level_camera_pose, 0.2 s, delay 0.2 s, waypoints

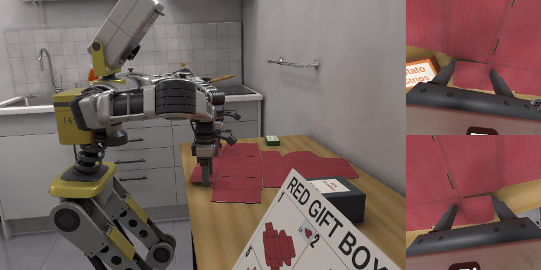R -1 411 1007, 1 100 8, -14 8 -99, 80. L 39 411 1283, -1 100 -8, -14 -8 -99, 79. Base. Camera 428, -1 26 97, 100 4 0
R500603502501600508486508401080 L510603571499600492486492401079 B500500500

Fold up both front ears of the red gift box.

R500602502501600508486508401080 L510602570499600492485492401079
